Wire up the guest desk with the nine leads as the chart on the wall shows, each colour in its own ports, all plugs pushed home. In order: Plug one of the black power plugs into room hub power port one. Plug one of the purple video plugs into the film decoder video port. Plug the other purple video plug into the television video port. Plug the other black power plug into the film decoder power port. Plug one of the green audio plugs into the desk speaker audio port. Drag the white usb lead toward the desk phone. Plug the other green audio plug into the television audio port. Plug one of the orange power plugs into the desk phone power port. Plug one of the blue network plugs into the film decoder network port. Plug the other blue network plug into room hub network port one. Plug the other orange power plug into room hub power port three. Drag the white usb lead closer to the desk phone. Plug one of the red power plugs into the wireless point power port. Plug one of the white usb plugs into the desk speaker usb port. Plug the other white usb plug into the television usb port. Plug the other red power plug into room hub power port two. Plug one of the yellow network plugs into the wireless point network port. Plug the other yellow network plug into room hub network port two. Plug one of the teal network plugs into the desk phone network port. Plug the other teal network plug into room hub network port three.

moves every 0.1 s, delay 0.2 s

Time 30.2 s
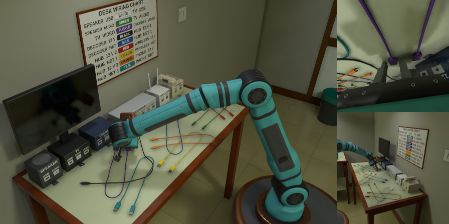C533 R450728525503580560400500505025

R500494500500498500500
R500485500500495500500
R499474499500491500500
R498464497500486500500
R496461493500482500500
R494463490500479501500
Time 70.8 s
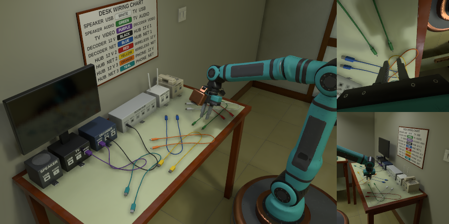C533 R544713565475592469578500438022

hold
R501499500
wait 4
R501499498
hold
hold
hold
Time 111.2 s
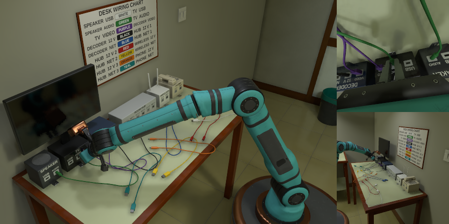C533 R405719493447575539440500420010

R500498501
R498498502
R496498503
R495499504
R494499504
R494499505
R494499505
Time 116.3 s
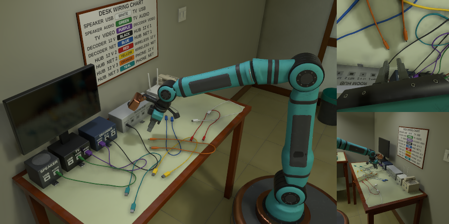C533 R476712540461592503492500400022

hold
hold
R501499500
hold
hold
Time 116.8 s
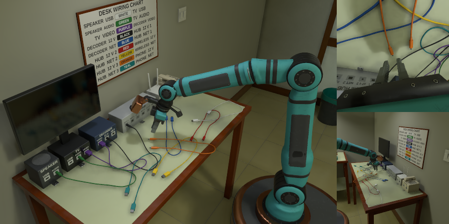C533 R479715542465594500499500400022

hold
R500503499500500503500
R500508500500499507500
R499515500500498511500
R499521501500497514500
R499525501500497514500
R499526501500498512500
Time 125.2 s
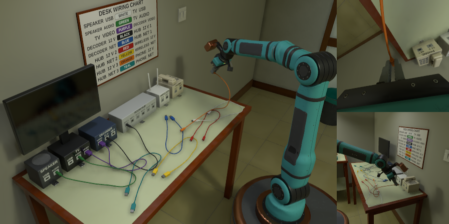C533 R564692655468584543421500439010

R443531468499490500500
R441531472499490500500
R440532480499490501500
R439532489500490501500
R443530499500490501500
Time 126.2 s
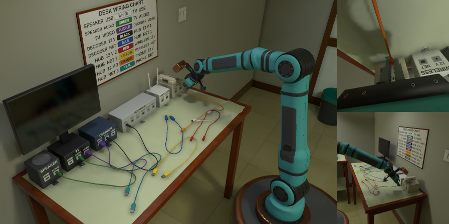C533 R520718643459585532439500421010

hold
hold
hold
hold
hold
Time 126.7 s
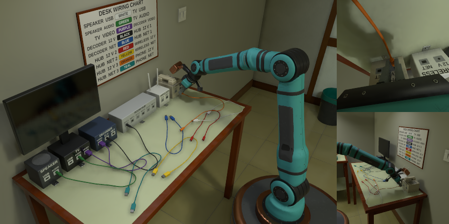C533 R517720645457585531440500420010

hold
hold
R499498501
R497498502500500499500
R495498503
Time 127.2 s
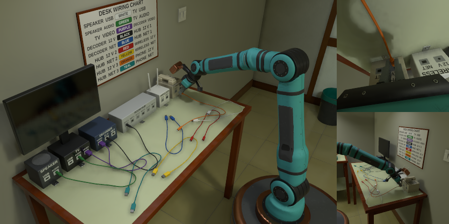C533 R517720645458585531440500420010

R495498504
R495498504
R495498504
R495498504
R494498504
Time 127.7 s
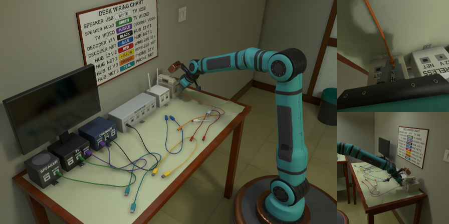C533 R515719647458585531440500420010

R494498504
R493498505
R493498505500499501500
R493499505
hold
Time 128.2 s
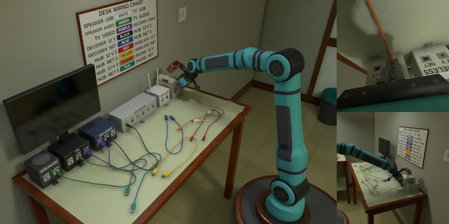C533 R513719648460586530440500420010

R498498501
R500498500
R501498499
hold
R500498499501500501500
hold
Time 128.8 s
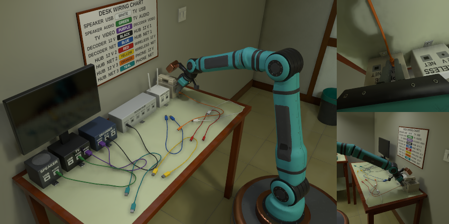C533 R512719649459586530441500419010

R500498499
hold
R501498499500500500500
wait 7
R501498499500500500513
hold
hold
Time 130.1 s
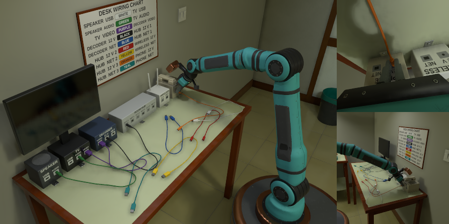C533 R512719649459586531440500420010

hold
R501498499
R502492497500503500500
R504484494500506500500
R504475486499511499500
R503469477498515499500
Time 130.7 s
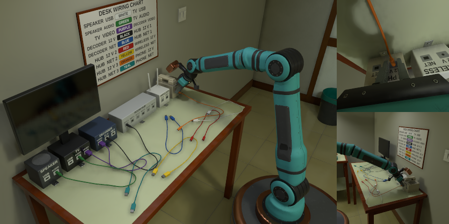C533 R513719648459586531440500420023

R498468464498518498500
R493472453498520498500
R487479445497520497500
R483486441497519498500
R480493439497517498500
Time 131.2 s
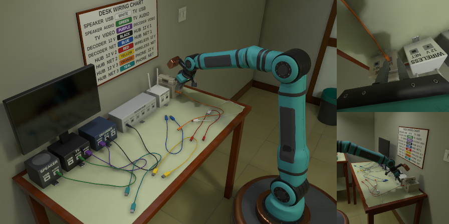C533 R512709638467587536425500434023

R478498438498516498500
R477501438498516498500
R476504438497517499500
R478508441496519499500
R479511445496520499500
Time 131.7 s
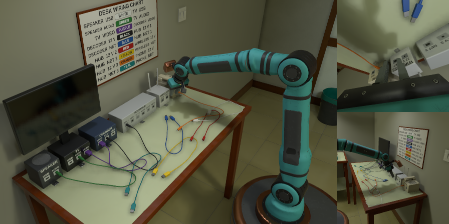C533 R504706615480589540411500454023

R483514456496520499500
R488515467496519499500
R493514480497516499500
R497512489497512499500
R499508494498508500500
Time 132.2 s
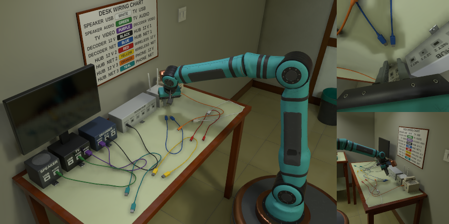C533 R496711595491591539402500479023

R500503497499504500500
hold
R501499499
hold
hold
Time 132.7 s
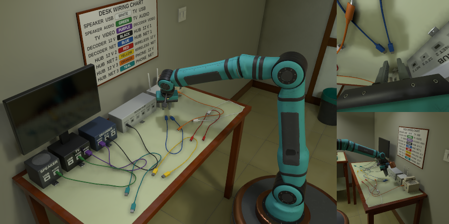C533 R495714592496592538400500491023

hold
R501500497504500501500
R501502494509500501500
R502506490515501501500
R502511487519502502500
R502520488518501502500
R501527491514501502500
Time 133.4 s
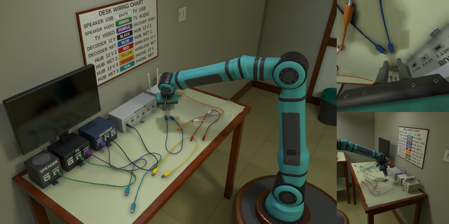C533 R495716591496589545400500491023

R501529496
R500526500504500500500
R501518504
R500509507
R501502506
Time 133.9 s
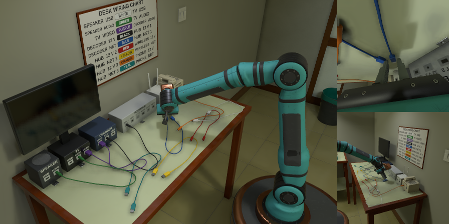C533 R495726588495580560400500493023

R501500504
hold
hold
hold
hold
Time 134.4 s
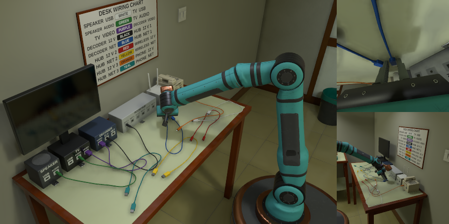C533 R495728590495580560400500492023

hold
R501499499500500500477
hold
hold
hold
R500494499500498500500
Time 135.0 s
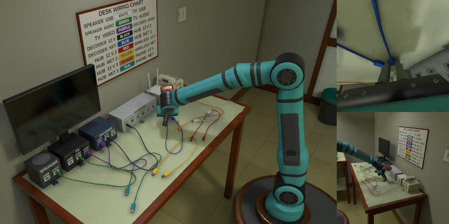C533 R495728590495580560400500492015

R499484497500495500500
R496473492501491501500
R490463484501487501500
R482460472501483501500
R474463461501481501500
R468470452501481501500
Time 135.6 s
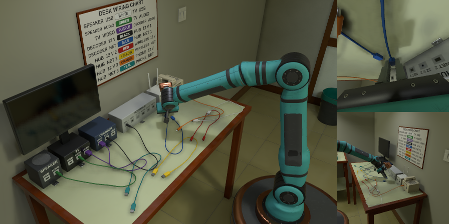C533 R493720587489579560402500482015

R464478446501482501500
R462486443500484500500
R461491442500485501500
R461496442500486501500
R460499442500487501500
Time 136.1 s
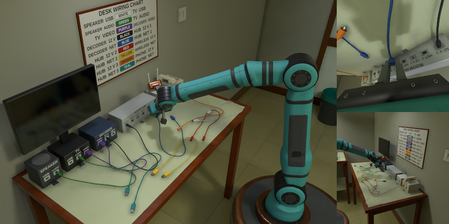C533 R480710568475578557409500459015

R458501443500487501500
R455503445500486501500
R451506449500484501500
R447510455500481501500
R445514467500481501500
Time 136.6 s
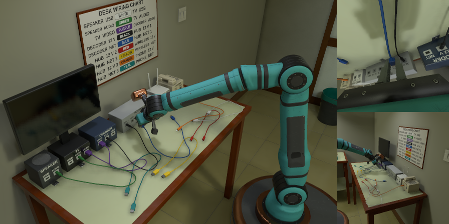C533 R463711545464578551418500442015

R447517480500481501500
R454517493500483501500
R464515503500486501500
R476511507500490501500
R487506506
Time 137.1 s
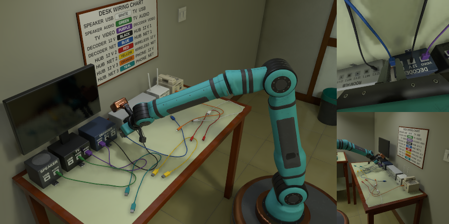C533 R442717535452578541435501424015

R495502503500497501500
hold
hold
hold
hold
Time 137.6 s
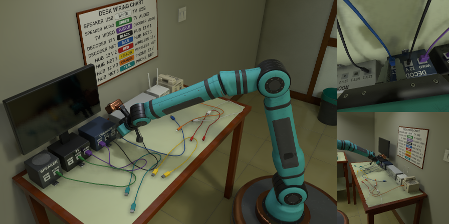C533 R437719536449577538441500420015

hold
R499498500
R498498501499500499500
R496498502
R495498503499500498500
R495498503499500499500
R495498504
R495498504
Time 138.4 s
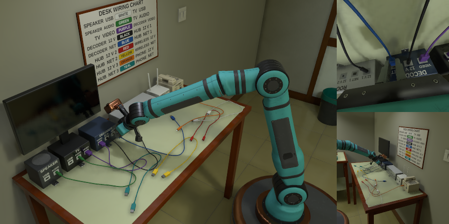C533 R436719537450578537441500419015

R494498504
R494499504
R494498505
R494498505
R493498505
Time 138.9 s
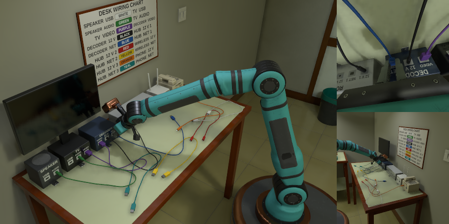C533 R434719539451579536441500420015

R493498506
R493498505
hold
R499498501
R500498500
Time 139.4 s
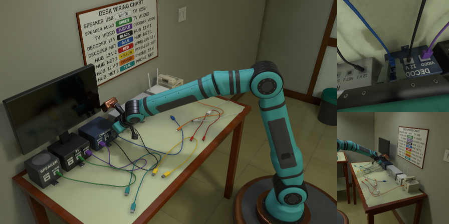C533 R432719540451579536441500419015

R501498499
hold
hold
R501498500500500500512
hold
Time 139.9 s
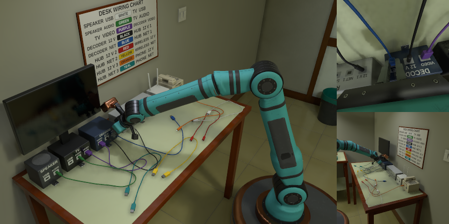C533 R432719540450579536441500419015

R501497500500501500500
R505490499500503499500
R510481499499505498500
R522473504497508497500
R534468511496510496500
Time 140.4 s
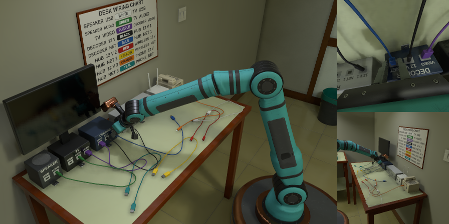C533 R432719540451579536440500420027

R546471521496511495500
R553475529496511495500
R557483536496510495500
R558488540496510496500
R559493542496509496500
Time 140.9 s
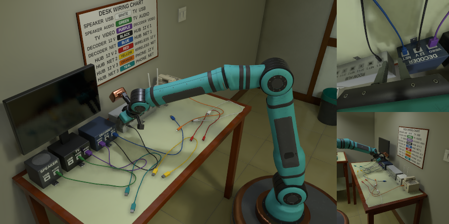C533 R445708545460583538430500428027

R559497542497508497500
R559499543497507497500
R558501544497507497500
R557502544497507497500
R557504544497508497500
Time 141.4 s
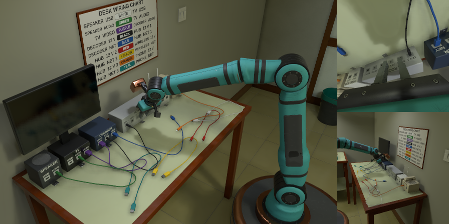C533 R468706562468587538422499437027

R557506543496509497500
R557508543496510496500
R552511539495511496500
R545515534494512496500
R533516525494512496500
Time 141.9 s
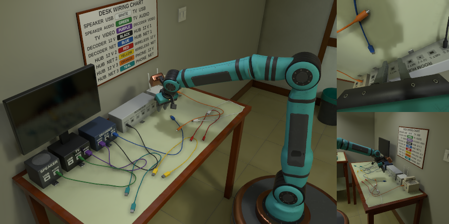C533 R491708580476590536416499446027

R521515516495510497500
R511510507497507497500
hold
hold
hold
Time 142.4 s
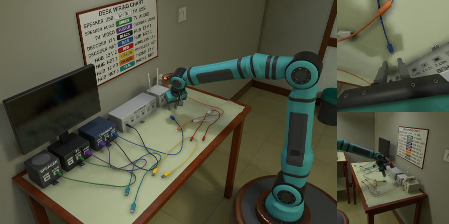C533 R503714590485594532409499459027

hold
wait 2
R501503499503499502500
R502508499506498503500
R502515498510497505500
R502521497512497506500
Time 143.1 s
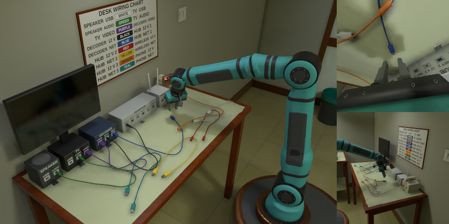C533 R504715590486594532408500460027

R502524497512496506500
R501525496511497505500
R501523497507498504500
R501518498504499503500
R501511499502499501500
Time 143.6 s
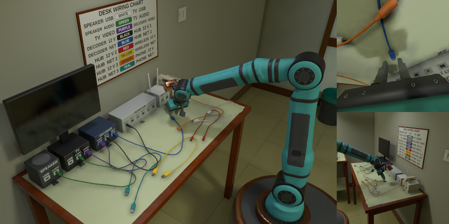C533 R504723590478587544410500456027

hold
R501501499
hold
hold
hold
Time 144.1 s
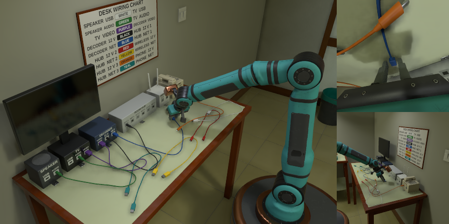C533 R504728589476585547411500455027

hold
R501498499500500501473
hold
hold
R501499500500500500500
R501494499500499500500
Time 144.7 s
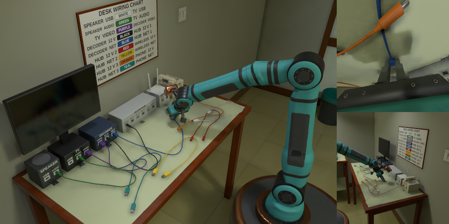C533 R504728589476585547411500455015

R500485499500497500500
R497472495500495500500
R492461489500492500500
R483457480500489500500
R473460469500487500500
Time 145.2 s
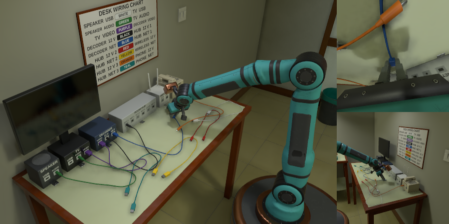C533 R504724589474585546412500452015

R464469460500487500500
R459479454500488501500
R455490452500488501500
R452497453500488501500
R448504459500488501500
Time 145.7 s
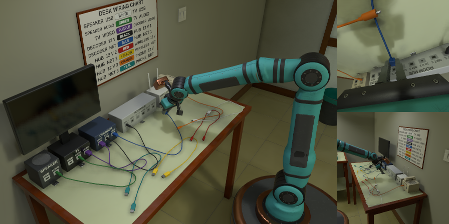C533 R491711576467585542421500438015

R443510467500487501500
R443515480499487501500
R447518493499488501500
R456518504500490501500
R466516509500492501500
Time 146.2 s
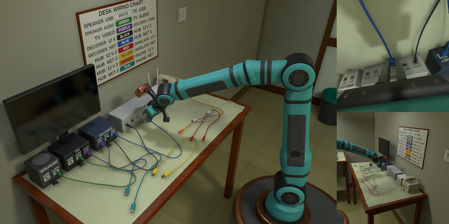C533 R470714562460585536433500426015

R477511509500494501500
R488506506
hold
hold
hold
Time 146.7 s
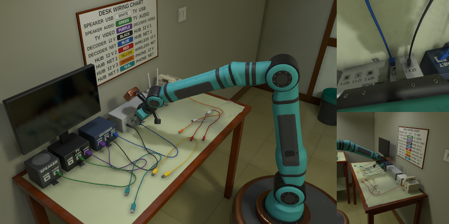C533 R458719565457584532441500420015

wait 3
R500498500
R498498501
R495498502
R494498503501500500500
R494498503
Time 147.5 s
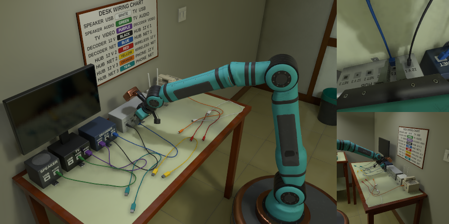C533 R457719565456584532441500420015

R495498504
R495498504
R495498504500500501500
R494497504
R494498504
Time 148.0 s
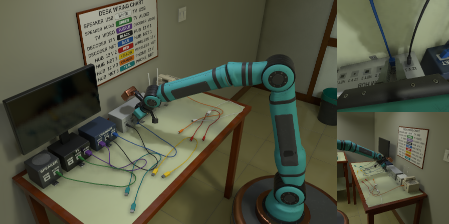C533 R455720567457584532441500420015

R493498505
R493498505
R493498505
hold
R497498502
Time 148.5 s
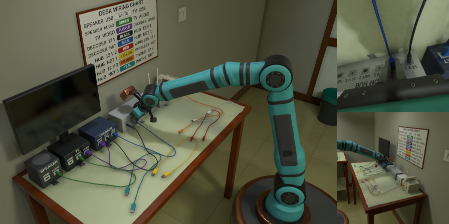C533 R453720568457585532441500420015

R499498500
R500498499
hold
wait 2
R501498499500500500500
hold
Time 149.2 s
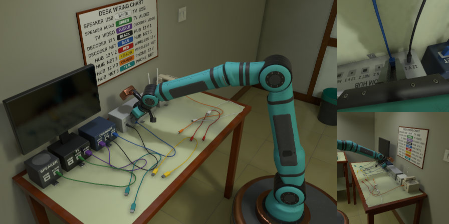C533 R453720568457584532441500420015

hold
hold
R501498499500500500512
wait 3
R501497499
R504491498501497501500
R508483496500492500500
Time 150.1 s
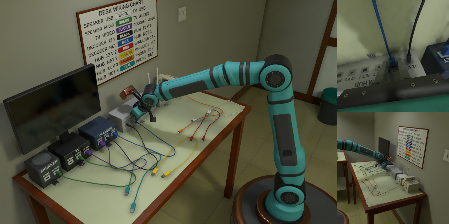C533 R453719568457585532441500420027

R515476494500487499500
R522472492499483498500
R529473491499479498500
R534476491498477497500
R538481492498475497500
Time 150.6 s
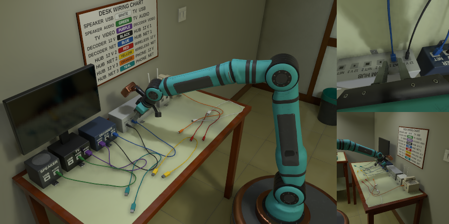C533 R458712566454585525453500412027

R540485492498475497500
R543489493499475497500
R544492492499475496500
R545495493500475496500
R546498493500475496500
